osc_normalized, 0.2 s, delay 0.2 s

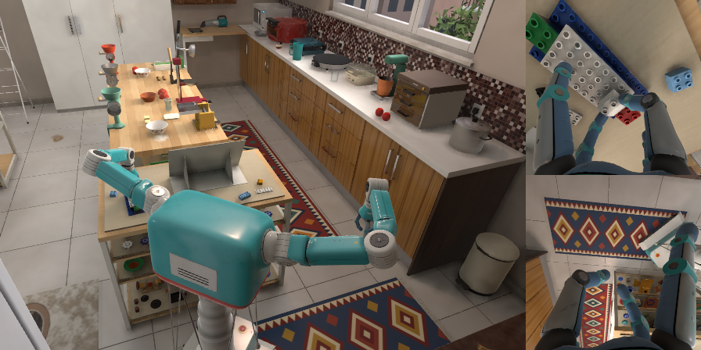R 360 -513 229, 1 0 -100, -7 100 0, 18, tips 0 -16 123, 95 0 110, 0 16 123, -96 0 108. L 320 674 71, -1 0 -100, -75 66 1, 25, tips 0 19 122, 75 0 122, 0 -20 122, -76 0 122. Base. Camera -795 -519 1202, 77 31 -56, 40 -92 4

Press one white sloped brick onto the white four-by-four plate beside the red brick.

[0.000, 0.000, 0.000, 0.000, 0.000, 0.000, 0.70, 0.000, 0.000, 0.000, 0.000, 0.000, 0.000, 0.000, 0.000, 0.000, 0.000, 0.000, 0.000, 0.001, 0.002, -0.003, 0.000, 0.000, 0.000, 0.84, 0.000, 0.000, 0.000, 0.000, 0.000, 0.000, 0.000, 0.000, 0.000, 0.000, 0.000, 0.000, 0.000, 0.000, 0.000]
